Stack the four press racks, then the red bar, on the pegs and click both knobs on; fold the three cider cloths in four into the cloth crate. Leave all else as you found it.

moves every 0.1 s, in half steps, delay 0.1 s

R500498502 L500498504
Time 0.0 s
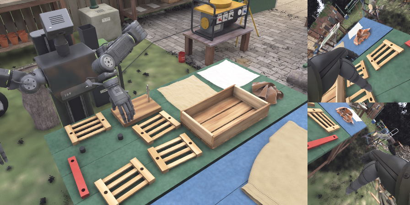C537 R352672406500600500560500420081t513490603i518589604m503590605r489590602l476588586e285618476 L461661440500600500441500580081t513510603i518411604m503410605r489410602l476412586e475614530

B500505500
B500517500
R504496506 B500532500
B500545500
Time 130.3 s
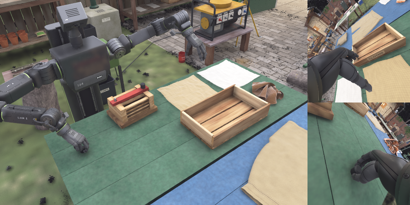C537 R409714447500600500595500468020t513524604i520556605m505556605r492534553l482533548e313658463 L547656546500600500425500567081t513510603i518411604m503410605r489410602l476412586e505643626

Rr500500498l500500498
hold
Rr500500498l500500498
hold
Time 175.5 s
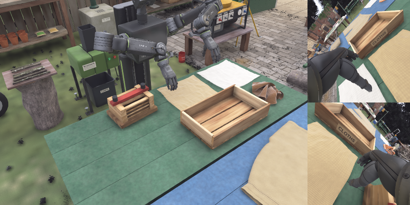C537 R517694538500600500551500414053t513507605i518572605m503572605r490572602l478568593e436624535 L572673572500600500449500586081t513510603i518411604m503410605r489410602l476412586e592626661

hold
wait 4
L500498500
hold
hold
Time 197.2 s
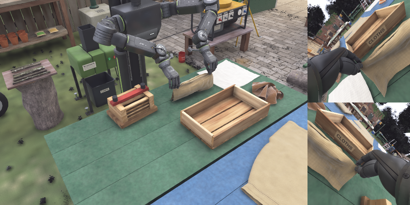C537 R521691532507599490559488420000t516544600i520554607m503542603r490541602l477543592e437616541 L572690565506599489452512587000t517455600i518446606m504463600r490459602l476457592e586622655

hold
hold
hold
hold
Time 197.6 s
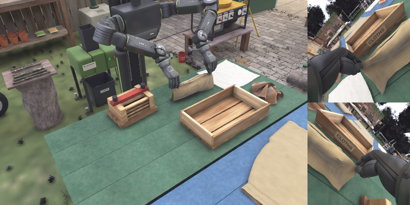C537 R521691532507599490559488420000t516544600i520554607m503542603r490541602l477543592e437616542 L572691564506599490452512587000t517455600i518446606m504463600r490459602l476457592e586622655

hold
hold
hold
hold
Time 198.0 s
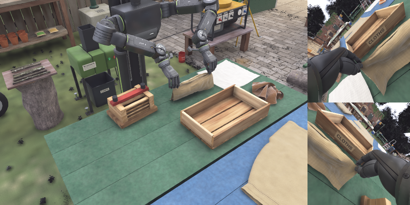C537 R521691532507599490559488420000t516544600i520554607m503542603r490541602l477543592e437616542 L572691564506599490452512587000t517455600i518446606m504463600r490459602l476457592e586622655

hold
R494498508 L494498508
R489496512498498500500 L489496512498502500500
R485496519498498498500 L483496519
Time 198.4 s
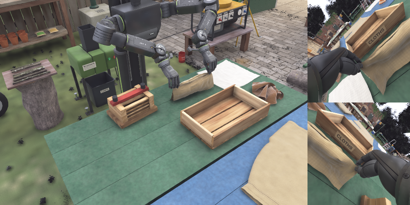C537 R520691533507599490559488420000t516544600i520554607m503542603r490541602l477543592e436616541 L571691565506599489452512587000t517455600i518446606m504463600r490459602l476457592e586622655

R481496525498496498500 L481496523496504498500
R479496527498496498500 L479496527
R477498529498496498500 L479498529496504498500
R479498529496496498500 L477498529
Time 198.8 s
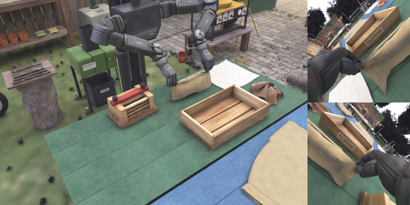C537 R517690537509599489561486422000t516544600i520554607m503542603r490541602l477543592e433616541 L568690569507599487454515588000t517455600i518446606m504463600r490459602l476457592e588623658

R479500529 L477500529498504498500
R479500527498498498500e490502500 L479500527498504500500
R479502527498498498500e490500500 L479502527496504498500
R479504527498498498500e492502500 L479506529
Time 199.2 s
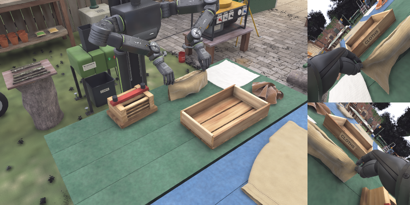C537 R514690541510599487562483423000t516544600i520554607m503542603r490541602l477543592e431617541 L564690574507599485456516588000t517455600i518446606m504463600r490459602l476457592e588624662

R479506529498498498500e494506500 L481508529
R481508525498498498500e498508500 L481508525498502500500
R483508523 L483508521498502500500
R487506517498498500500 L487506517
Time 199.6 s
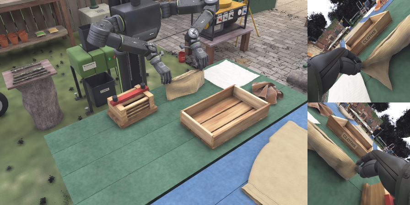C537 R511692545512598486563482424000t516544600i520554607m503542603r490541602l477543592e429618541 L561692578508598484457518589000t517455600i518446606m504463600r490459602l476457592e589625664

R489506514498500500500 L491504514
hold
L496500506498500500500
Le498494496
